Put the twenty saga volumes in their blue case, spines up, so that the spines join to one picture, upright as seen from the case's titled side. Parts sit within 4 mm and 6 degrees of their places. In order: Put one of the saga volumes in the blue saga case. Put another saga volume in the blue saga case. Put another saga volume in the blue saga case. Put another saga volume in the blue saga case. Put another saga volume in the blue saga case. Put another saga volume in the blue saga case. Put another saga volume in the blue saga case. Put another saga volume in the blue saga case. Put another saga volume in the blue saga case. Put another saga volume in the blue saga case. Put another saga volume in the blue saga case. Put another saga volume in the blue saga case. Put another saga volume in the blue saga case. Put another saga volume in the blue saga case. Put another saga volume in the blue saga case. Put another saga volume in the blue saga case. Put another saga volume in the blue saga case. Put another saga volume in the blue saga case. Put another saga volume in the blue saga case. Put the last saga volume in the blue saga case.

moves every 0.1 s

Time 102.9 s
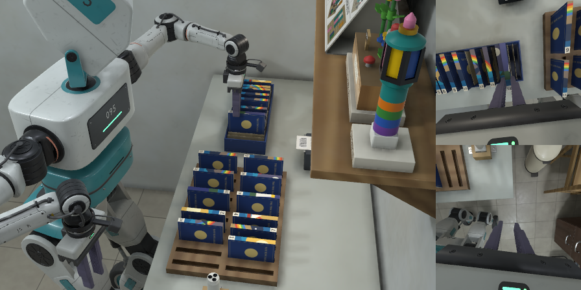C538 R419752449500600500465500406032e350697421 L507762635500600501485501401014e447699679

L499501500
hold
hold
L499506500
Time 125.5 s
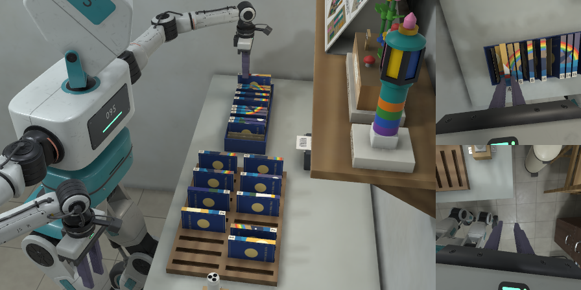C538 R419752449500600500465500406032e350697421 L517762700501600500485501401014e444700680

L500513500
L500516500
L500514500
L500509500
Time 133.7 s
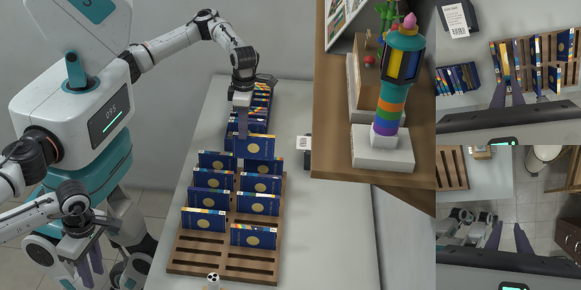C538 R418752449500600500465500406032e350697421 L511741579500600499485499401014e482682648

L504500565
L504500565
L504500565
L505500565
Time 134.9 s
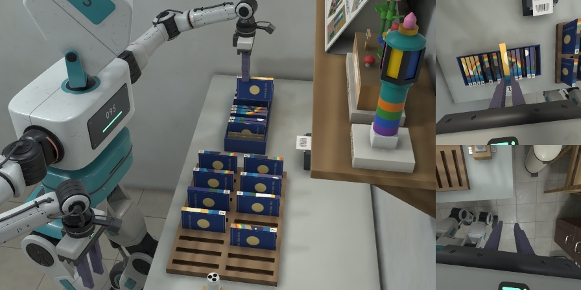C538 R418752449500600500465500406032e350697421 L516741664500600499485499401014e446698679

L505500565
L505500565
L505500565
L505499563
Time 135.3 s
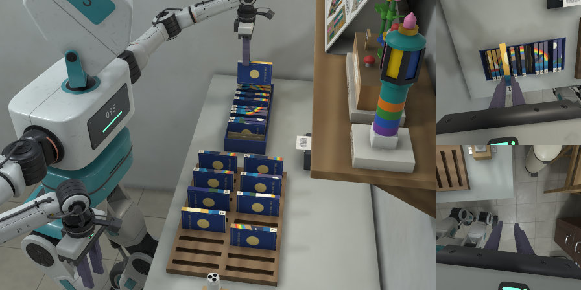C538 R419752449500600500465500406032e350697421 L517741692500600499486499401014e447698679

L505499558
L505501546
Re500501500 L505503534e519488489
L504510520
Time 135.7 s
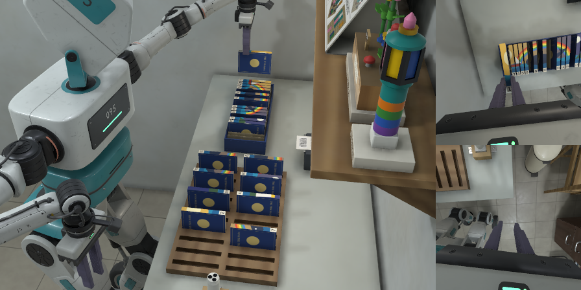C538 R418752449500600500465500406032e350697421 L518742712500600499485499401014e456693674

L503517509
L501526503
L501529500
L501522499
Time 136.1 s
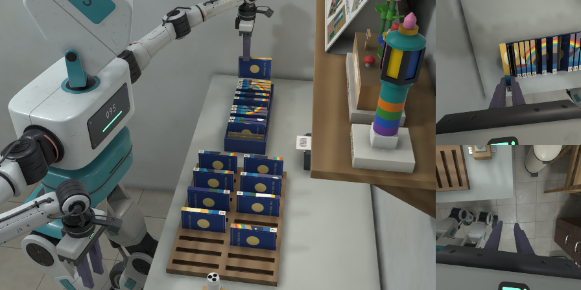C538 R418752449500600500465500406032e350697421 L518753715500600501485501401014e455695675

L501513500
L501506500
hold
hold
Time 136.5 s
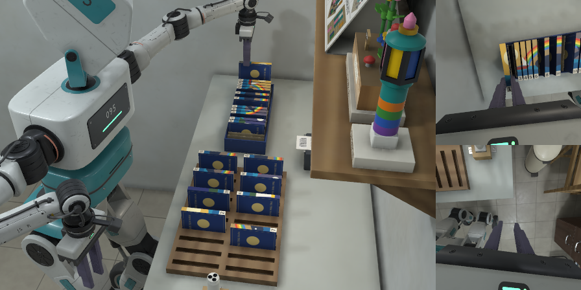C538 R419752449500600500465500406032e350697421 L519757715500600500486500401014e455696675

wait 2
L500499499
L501499499
L501500499
L501502499
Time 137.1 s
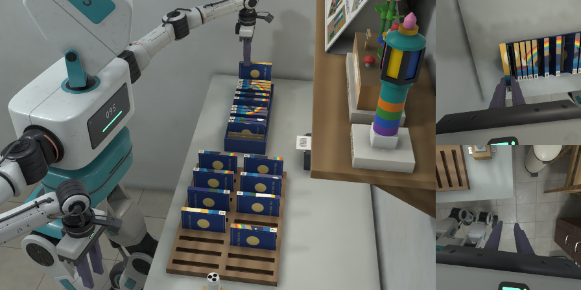C538 R419752449500600500465500406032e350697420 L519756714500600500486500401014e455696675

L501504499
L500504499
L500505499
L500506500
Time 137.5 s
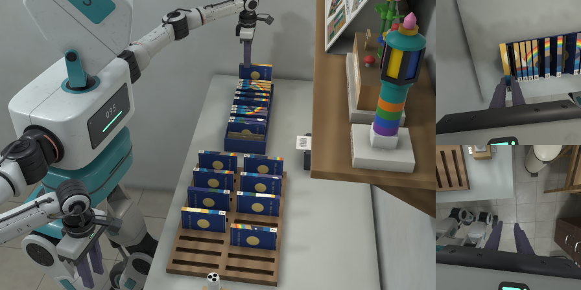C538 R419752449500600500465500406032e350697420 L519758714500600500486500401014e454696675

L500507501
L500506500
L500505500
L499503500500500500500
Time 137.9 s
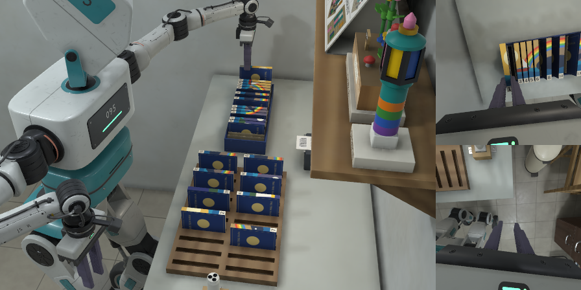C538 R419752449500600500465500406032e350697421 L519761714501600500485501401014e454697676

L499501500
L499500500
hold
hold
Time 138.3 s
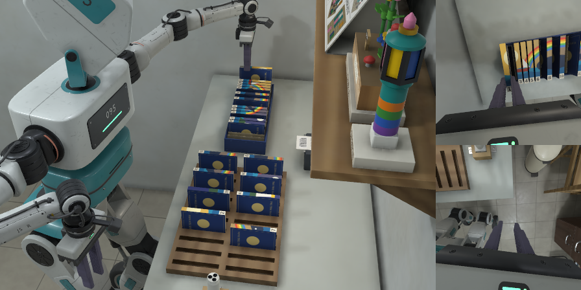C538 R419752449500600500465500406032e350697421 L519762714501600500485501401014e454697676

L499508500
L500517500
L500520500
L500518500
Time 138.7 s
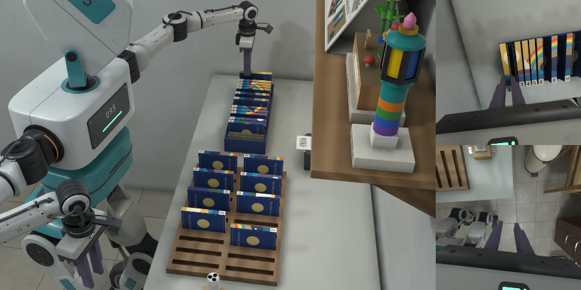C538 R419752449500600500465500406032e350697421 L519768714501600500485501401014e454698676

L500513500
L500507500500500500510
L500503499500500500509
hold
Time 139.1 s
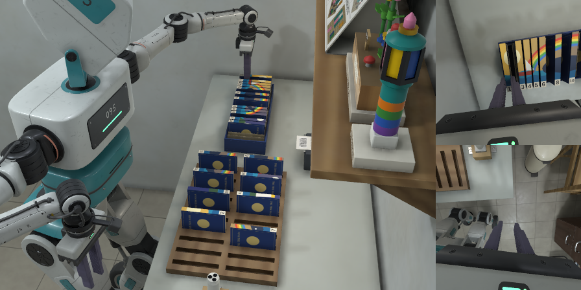C538 R418752449500600500465500406032e350697420 L519771714501600501485501401014e454698676

L500500500
hold
hold
hold
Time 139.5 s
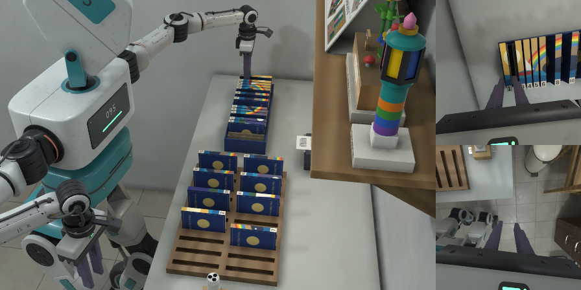C538 R418752449500600500465500406032e350697421 L519771714501600500486501401023e454698676

hold
L500498499
L500490497500501500500
L499482492500504500509
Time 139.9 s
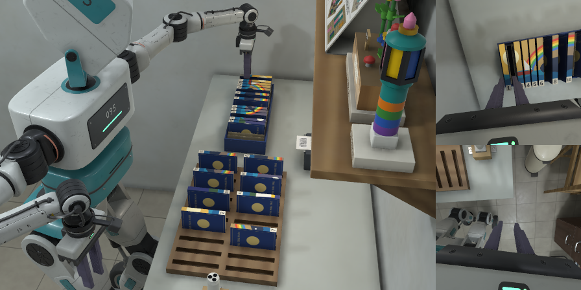C538 R419752449500600500465500406032e350697420 L519768713501600500484501401023e454698676

L498477480500509500500
L497476467500515500500
L495484452500522500500
L494494441499527500500
